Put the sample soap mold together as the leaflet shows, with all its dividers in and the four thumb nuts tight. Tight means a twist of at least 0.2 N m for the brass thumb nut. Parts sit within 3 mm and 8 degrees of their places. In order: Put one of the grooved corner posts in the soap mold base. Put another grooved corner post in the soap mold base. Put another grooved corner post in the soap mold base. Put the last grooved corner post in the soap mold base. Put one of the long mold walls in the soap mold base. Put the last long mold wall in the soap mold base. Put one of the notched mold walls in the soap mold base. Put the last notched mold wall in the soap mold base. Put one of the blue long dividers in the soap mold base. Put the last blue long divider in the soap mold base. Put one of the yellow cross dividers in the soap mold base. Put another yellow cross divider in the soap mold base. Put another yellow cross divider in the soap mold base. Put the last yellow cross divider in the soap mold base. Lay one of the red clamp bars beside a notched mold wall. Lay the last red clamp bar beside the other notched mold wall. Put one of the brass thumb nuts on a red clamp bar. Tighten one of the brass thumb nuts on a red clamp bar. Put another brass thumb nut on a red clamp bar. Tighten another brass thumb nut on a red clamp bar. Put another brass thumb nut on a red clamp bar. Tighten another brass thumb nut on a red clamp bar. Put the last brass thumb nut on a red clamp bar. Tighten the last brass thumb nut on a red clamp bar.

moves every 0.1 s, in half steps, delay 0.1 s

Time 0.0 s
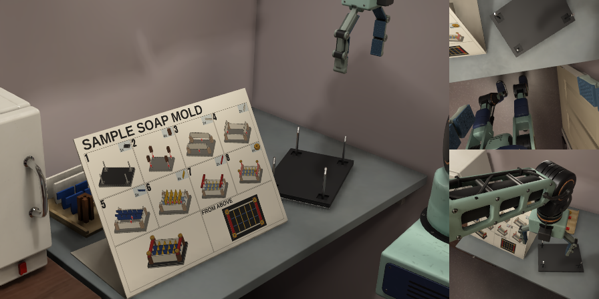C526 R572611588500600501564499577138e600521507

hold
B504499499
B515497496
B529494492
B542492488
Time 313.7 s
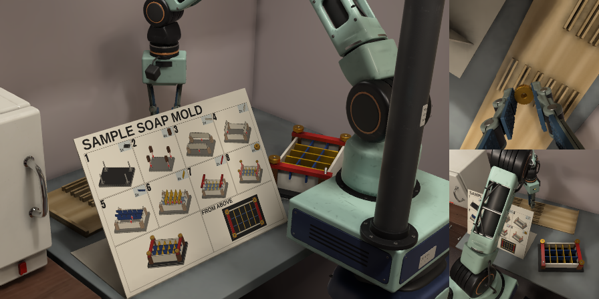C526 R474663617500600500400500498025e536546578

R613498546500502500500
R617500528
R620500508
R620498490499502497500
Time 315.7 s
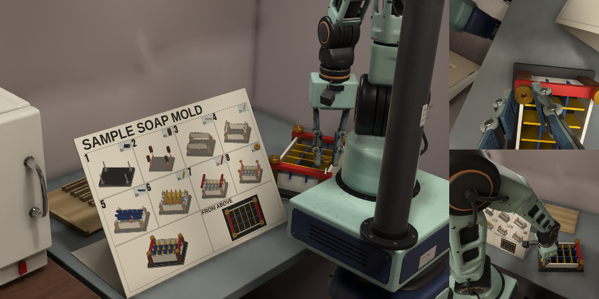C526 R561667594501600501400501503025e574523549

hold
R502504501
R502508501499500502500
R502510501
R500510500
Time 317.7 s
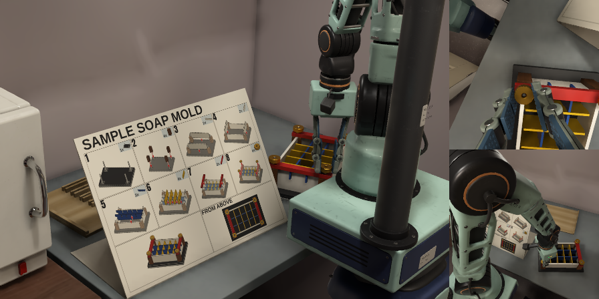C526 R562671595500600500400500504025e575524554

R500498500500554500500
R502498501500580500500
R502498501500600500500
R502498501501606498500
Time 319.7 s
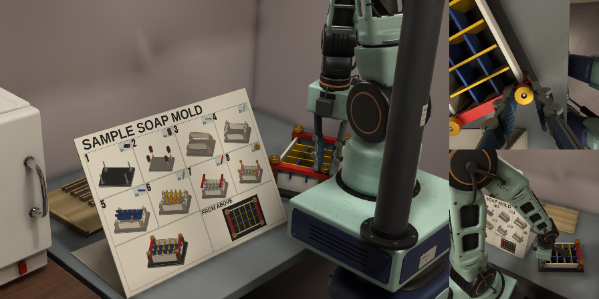C526 R561671594500600500578500437025e559525552

R497498501501610498500
R499498502501608498500
R499498502500606500500
R499498502500608500500
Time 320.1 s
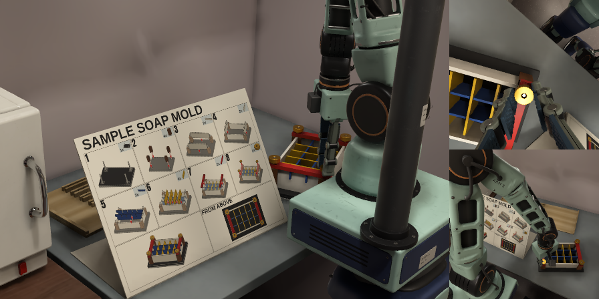C526 R561672594501600500505500400025e554525551

R499498502500606500500
R499498502502608501500
R499498502502608501500
R501498503500608500500
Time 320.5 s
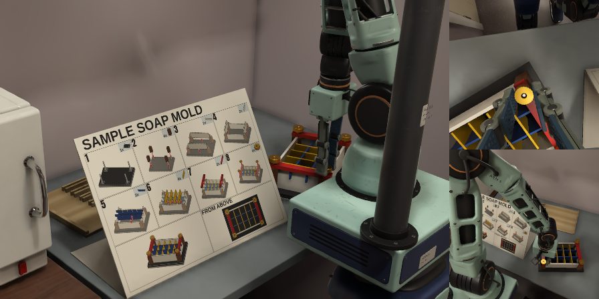C526 R561672594500600500430500428025e549526550

R501498503501608498500
R501498503501608498500
R501498503500604500500
R501498503500588500500e443524493
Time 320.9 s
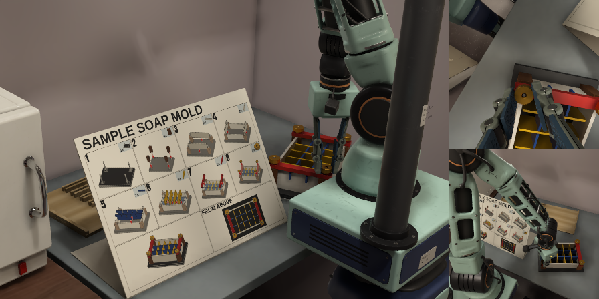C526 R562672594500600500400500502025e540529549

R501498503501570498515e429532491
R501498503501540498508e450524494
hold
hold
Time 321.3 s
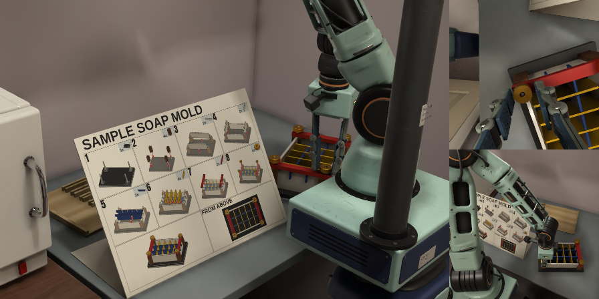C526 R561671595500600500410500544033e528534548

hold
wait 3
R501502498
hold
hold
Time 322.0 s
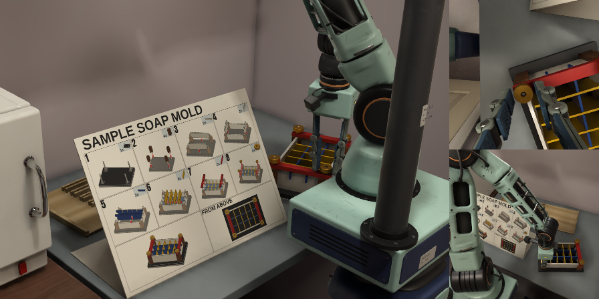C526 R562672594501600500410500543033e528535548

hold
R498500499500472500500
R499500497500442500500
R501498498500416500500
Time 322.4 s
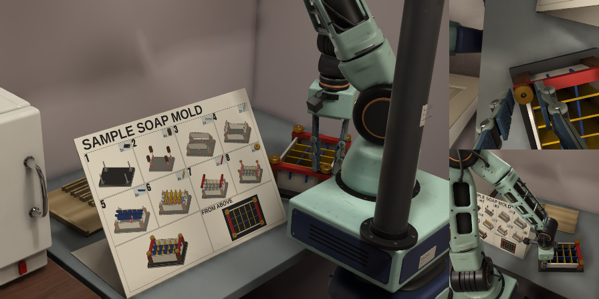C526 R562672594501600500404501529033e529534548

R500498500500400500500
R500500500500392500500
R500500500500392500500
R500500500498392499500
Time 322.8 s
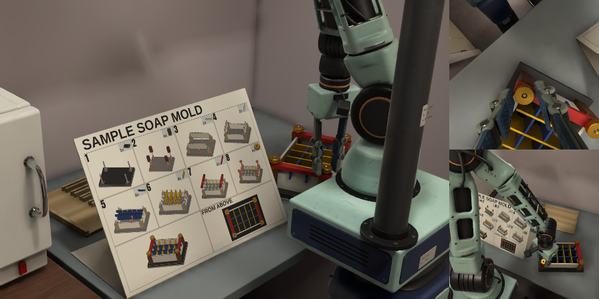C526 R562672594500600501411501455033e539529549

R500500500498392499500
R500500500500390500500
R501500498500392500500
R500500500499390502500
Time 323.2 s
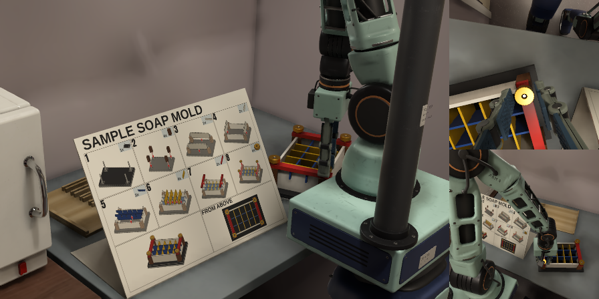C526 R562672594501600501474501404033e548527550

R500500500499392502500
R500500500500392500500
R498500499500390500500
R500498500498390499500
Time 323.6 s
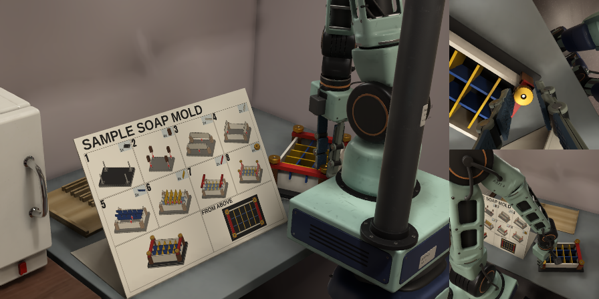C526 R562672594500600501555501416033e555525551

R500500500498392499500
R500500500500390500500
R500500500500390500500
R501500498500392500500
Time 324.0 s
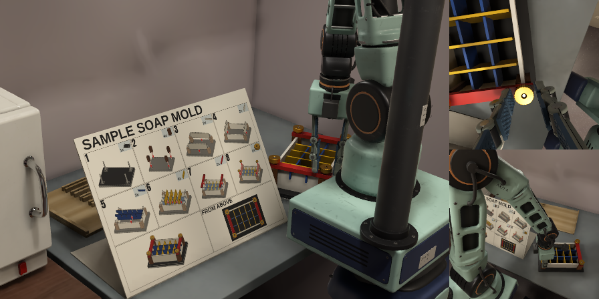C526 R562672594500600501599500485033e559525552

R500500500500394500500
R500500500500392500500
R500500500498390499500
R500500500498390499500
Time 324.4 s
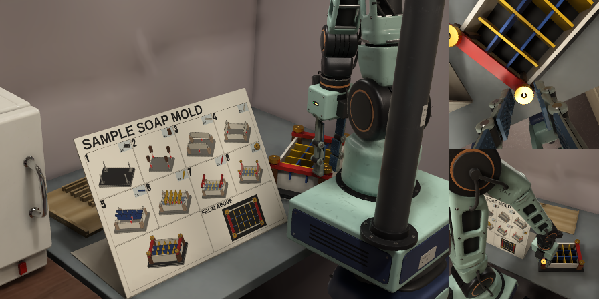C526 R562672594500600501578499563033e563524552

R500500500500392500500
R500500500500392500500
R500500500500390500500
R500500500500390500500
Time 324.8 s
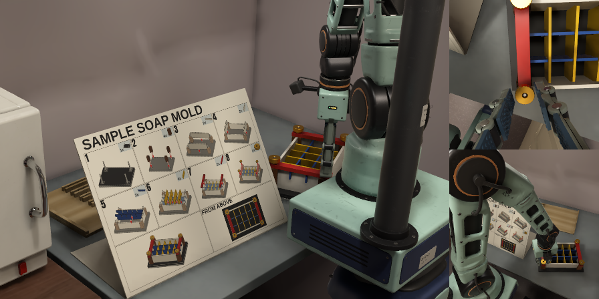C526 R562672594501600501505499600033e567524553

R500500500500390500500
R500500500500392500500
R500500500498392499500
R500500500498390499500
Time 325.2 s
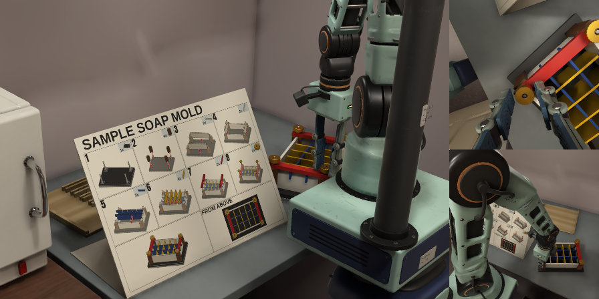C526 R562672594500600501429500570033e570524553

R500500500500394500500
R500500500499410502500
R500500500499432502488
R500500500500460500500
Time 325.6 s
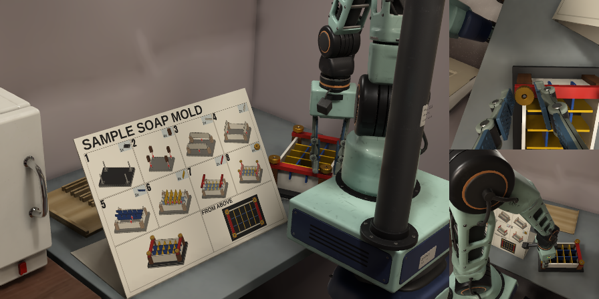C526 R562671594500600500400500505033e574524554

hold
R501500498500500500491
hold
hold
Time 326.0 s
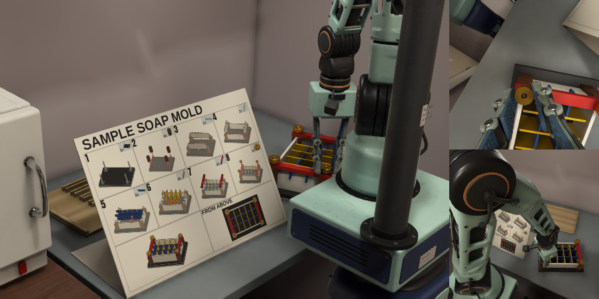C526 R562672594500600501400500493025e575524554

R501500498500528500500
R501500498500560500500
R501500498500586500504
R501500498500602500500
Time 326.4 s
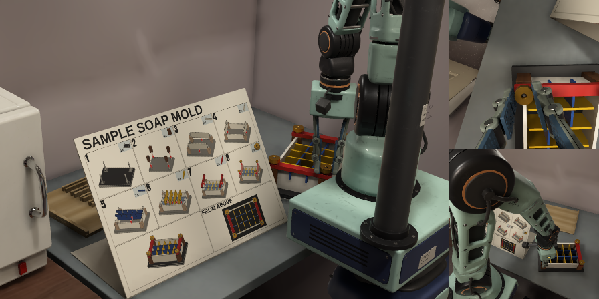C526 R562672594500600501403500523025e574524554

R501500498500610500500
R501500498500612500500
R501500498500612500500
R501500498500612500500
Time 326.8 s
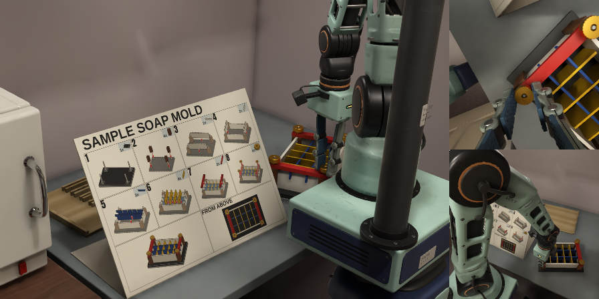C526 R561672594500600501451499587025e570524553

R501500498500610500500
R501500498500612500500
R501500498500612500500
R501500498500610500500
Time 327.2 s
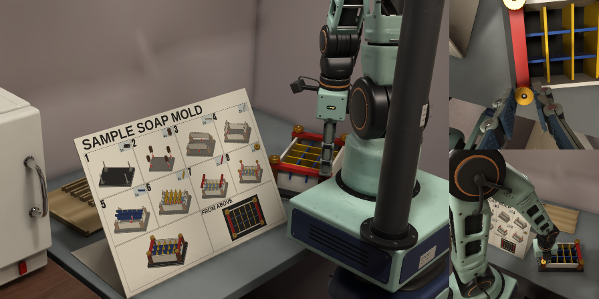C526 R561672594500600501531499595025e567524553

R501500498500612500500
R501500498500612500500
R501500498500612500500
R501500498500614500500
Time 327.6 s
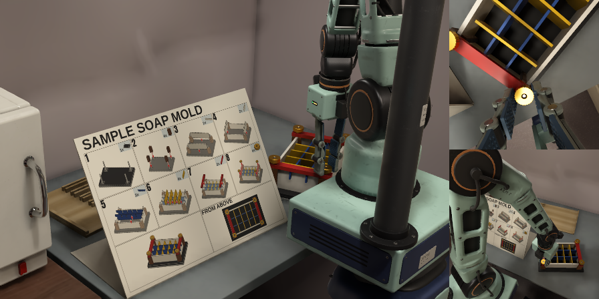C526 R561672594500600501592499540025e564524552

R501500498500610500500
R501500498500610500500
R501500498500612500500e473504496
R501500498500612500500
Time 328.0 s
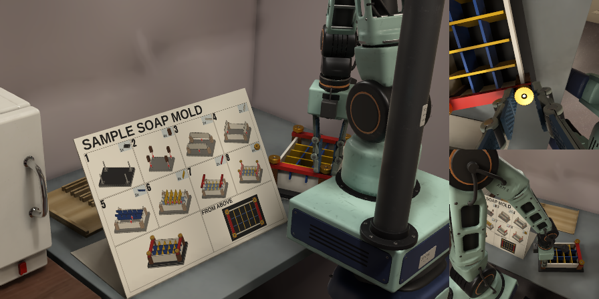C526 R562672594500600501591500459025e560525552

R501500498500612500500
R501500498500610500500
R501500498500610500500
R501500498500610500500
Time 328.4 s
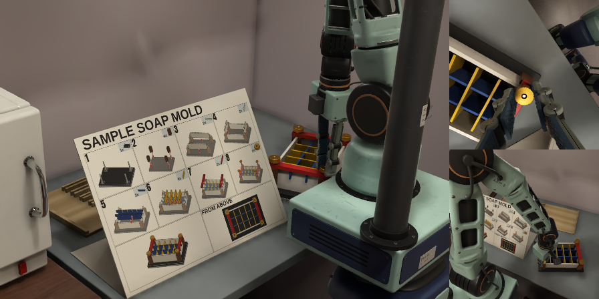C526 R562672594500600500530500405025e554525551

R501500498501612498500
R500500500501612498500
R500500500500610500500
R500500500500610500500
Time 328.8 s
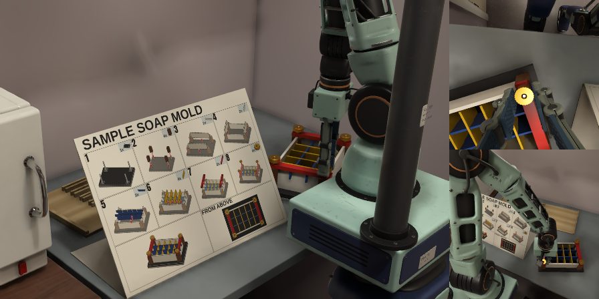C526 R562672594500600500448500415025e547527550

R500500500501608498500
R500500500501610498500
R500500500501610498500
R500500500501606498500
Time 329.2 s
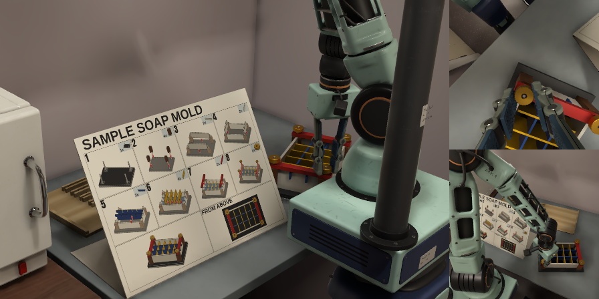C526 R562672594500600500402500482025e539530549

R500500500500590500500
R500500500500570500515
R500500500500540500507
hold
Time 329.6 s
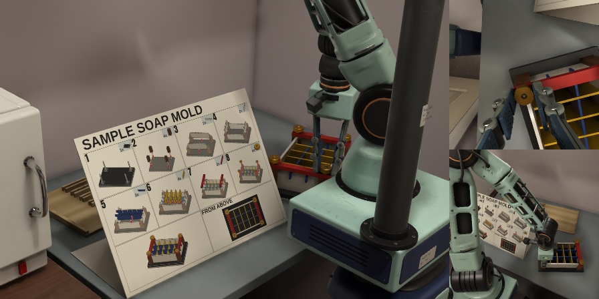C526 R561672594500600500409500542032e529534548

hold
hold
hold
R500500500501472498500
R500500500501440498500
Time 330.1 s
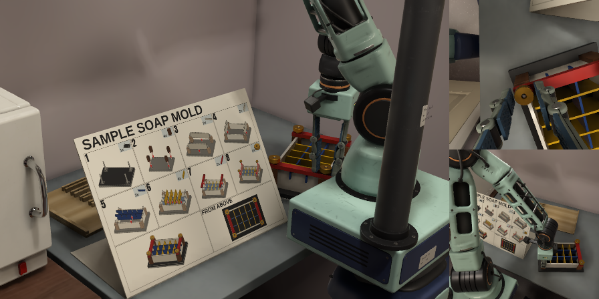C526 R561672594500600500410500544032e528535548

R500500500500416500500
R502500501498400499500
R500498500498394499500
R500498500500390500500
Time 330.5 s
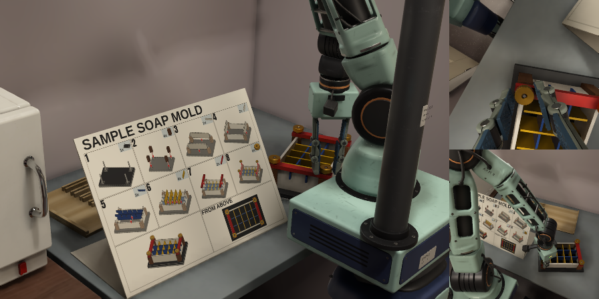C526 R562672594501600500401501485033e536531549

R500500500499390502500
R500500500500392500500
R500500500500392500500
R501500498498392499500
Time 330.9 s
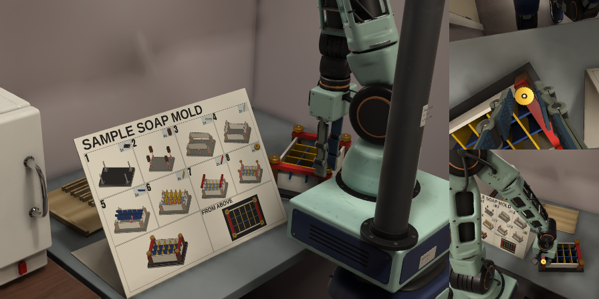C526 R562672594500600501446501416033e546527550

R500500500498390499500
R500500500500392500500
R500500500499390502500
R500500500499392502500
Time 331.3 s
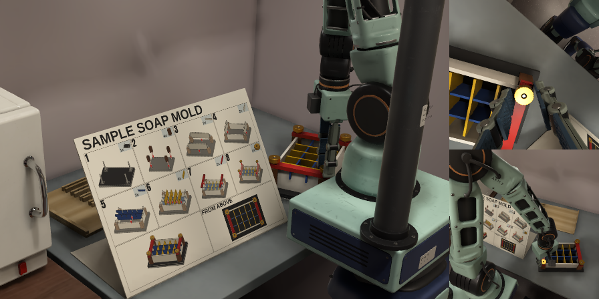C526 R562672594501600501526500403032e553526551

R500500500500392500500
R501500498500390500500
R500500500498392499500
R500500500498392499500
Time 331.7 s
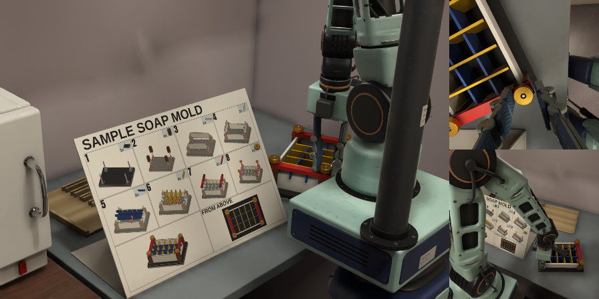C526 R562672594500600501589500455032e558525552

R498500499500392500500
R500500500500390500500
R500500500500392500500
R500500500500390500500
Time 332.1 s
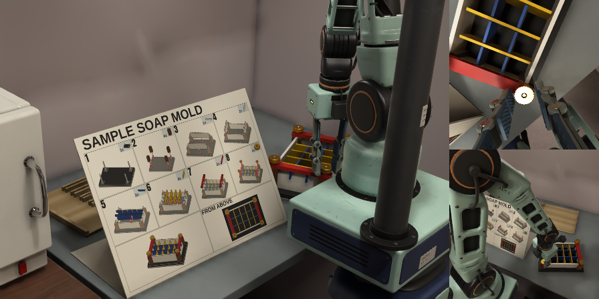C526 R562672594501600501594499535032e562524552

R500500500500392500500
R500500500498390499500
R500500500498390499500
R500500500500390500500
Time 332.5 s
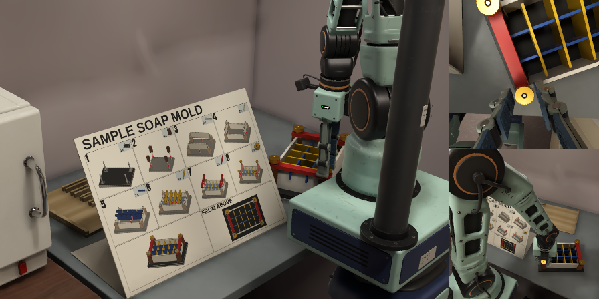C526 R561672594501600501536499593032e566524553

R500500500499390502500
R500500500500392500500
R500500500500392500500
R500500500500390500500
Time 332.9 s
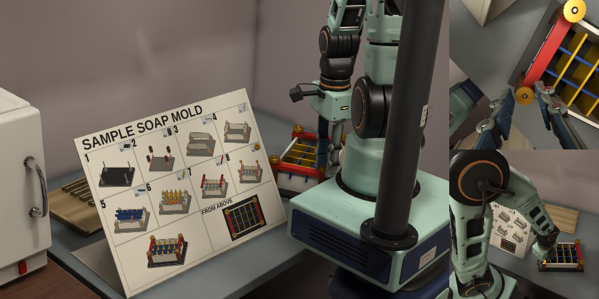C526 R562672594500600501454500589032e570524554

R500500500500392500500
R500500500500394500500
R500500500500410500500
R500500500500430500482
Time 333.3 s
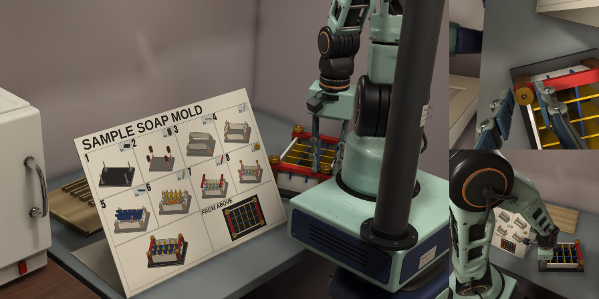C526 R562672594500600501404500527032e573524554

R500500500500462500500
R500500500500488500500
hold
hold
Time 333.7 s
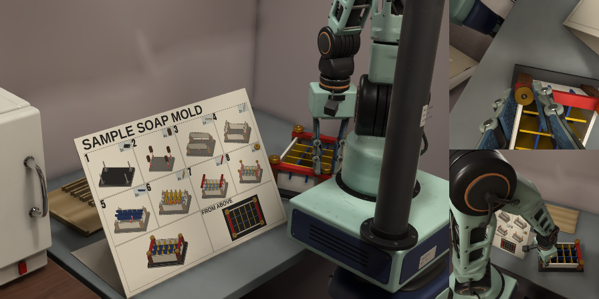C526 R562672594500600501400500493026e575525554

hold
hold
hold
R500500500500526500500
R500500500500558500500
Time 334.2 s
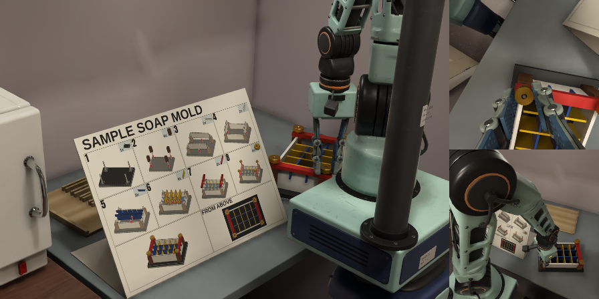C526 R562672594500600501400500497026e575525554

R500500500500582500500
R500500500500598500500
R500500500500604500500
R501500498500606500500
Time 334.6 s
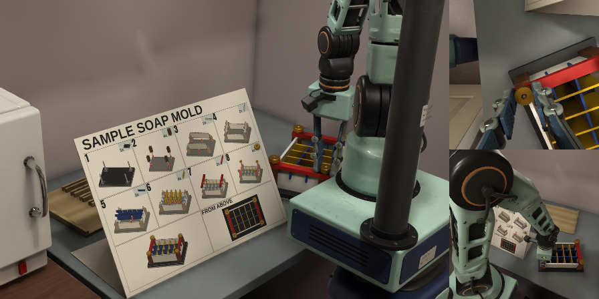C526 R561672594500600501419500558025e572524554

R501500498500606500500
R501500498500608500500
R501500498500606500500
R501500498500606500500
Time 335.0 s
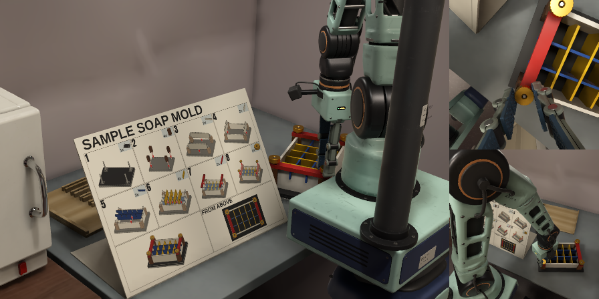C526 R561672594500600500487500599025e569524554

R501500498500606500500
R501500498500608500500
R501500498500608500500
R501500498500606500500
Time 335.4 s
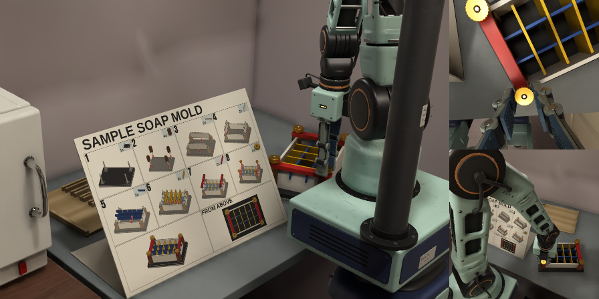C526 R561672594500600500564500577025e566524553

R501500498500604500500
R501500498500606500500
R501500498500606500500
R501500498500606500500e472502498
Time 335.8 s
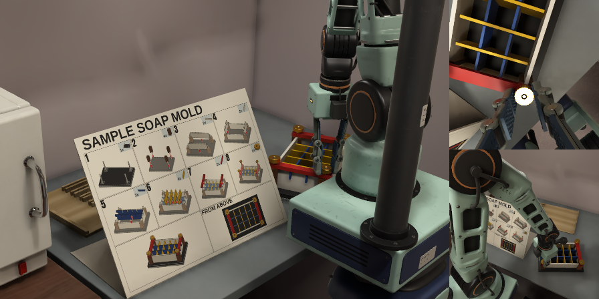C526 R562672594500600501600500506025e562525553

R501500498500606500500
R501500498500606500500
R499500497500608500500
R499500497500606500500
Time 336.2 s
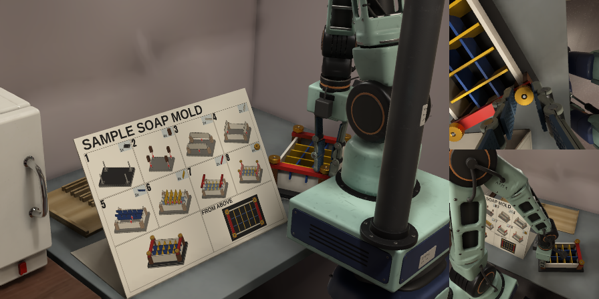C526 R562672594500600501573500431025e557525552

R499500497500606500500
R498500499500606500500
R500500500500606500500
R500500500500604500500
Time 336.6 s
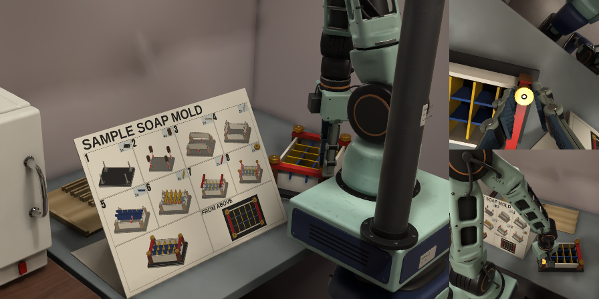C526 R562672594500600501500501400025e551526551

R500500500500588500500
R500500500500570500500
R500500500500562500500
R500500500500558500500
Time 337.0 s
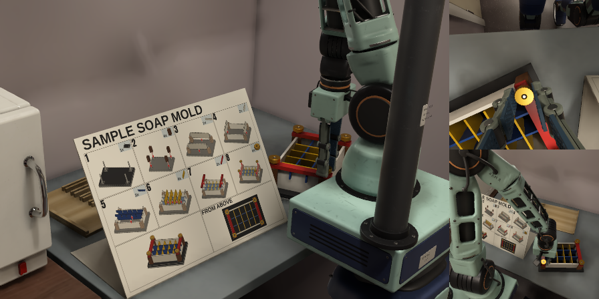C526 R562672594500600500440500420025e545527551

R500500500500558500500
R500500500500554500500
R500500500500540500500
R500500500500528500500
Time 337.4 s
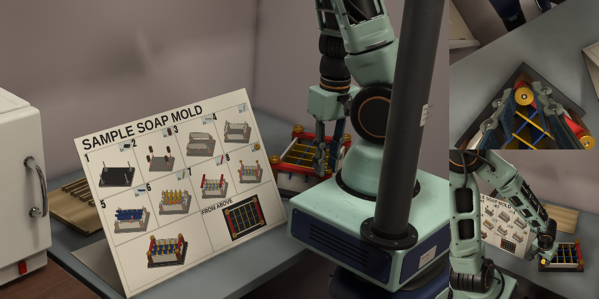C526 R562672594500600500413500450026e541529550

R500500500500522500500
R500498500500520500500
R500498500501520498500
R500498500501518498500
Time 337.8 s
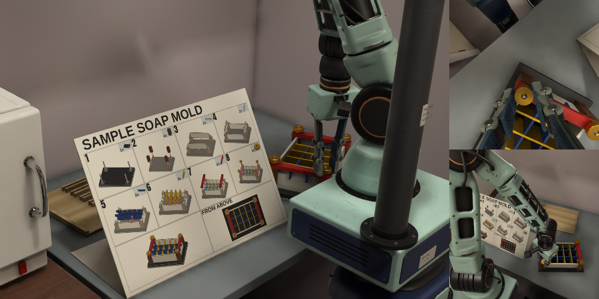C526 R562672594500600500406500465025e539530550

R500498500500518500500
R500498500500520500500
R500500500500496500500
hold
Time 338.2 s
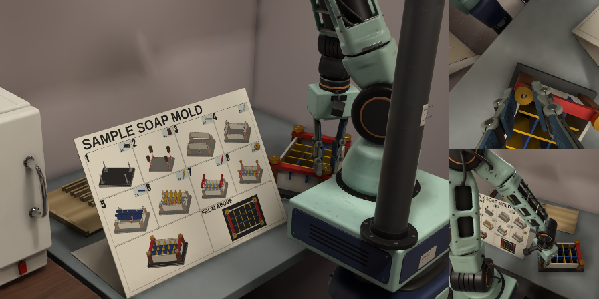C526 R561672594500600500403500476025e536531549

hold
hold
hold
R500498500500528500500
R500498500500554500500
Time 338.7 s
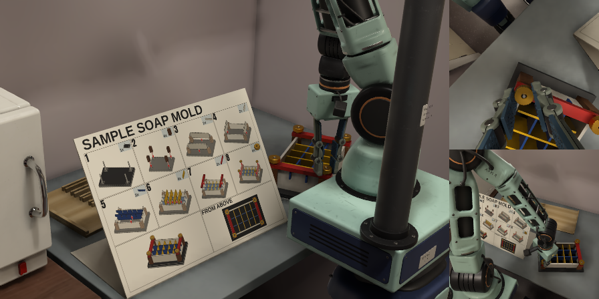C526 R561672594500600500403500474024e537530550

R500496500500542500500
hold
hold
R501498498500504500515
